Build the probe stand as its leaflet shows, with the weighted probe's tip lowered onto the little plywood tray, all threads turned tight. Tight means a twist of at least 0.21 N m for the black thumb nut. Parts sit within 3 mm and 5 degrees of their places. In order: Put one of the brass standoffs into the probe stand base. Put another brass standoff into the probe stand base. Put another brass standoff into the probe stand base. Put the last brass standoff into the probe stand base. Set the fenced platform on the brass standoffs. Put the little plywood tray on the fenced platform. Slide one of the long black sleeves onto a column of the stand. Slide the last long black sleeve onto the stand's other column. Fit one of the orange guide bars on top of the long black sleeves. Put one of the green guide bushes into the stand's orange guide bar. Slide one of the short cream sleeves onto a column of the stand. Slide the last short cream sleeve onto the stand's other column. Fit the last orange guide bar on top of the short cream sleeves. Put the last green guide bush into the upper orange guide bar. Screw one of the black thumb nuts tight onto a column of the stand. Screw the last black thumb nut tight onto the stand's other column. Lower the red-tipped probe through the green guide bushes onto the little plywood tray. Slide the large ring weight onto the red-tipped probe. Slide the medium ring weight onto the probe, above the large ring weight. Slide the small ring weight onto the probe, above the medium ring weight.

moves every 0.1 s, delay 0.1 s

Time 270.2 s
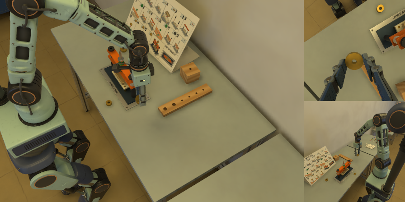C554 R482738435501600500469501595042e413615418

R484479556501490501500
R484480557501490500500
R483481557500491500500
R483483556500493501500
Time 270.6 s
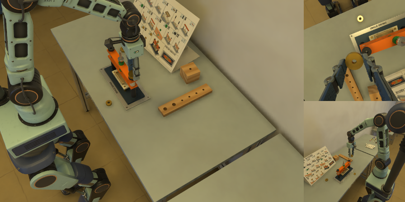C554 R476730457501600500456501590042e409615421

R484485557501494501500
R486488550501496500500
R488493540
R492502525
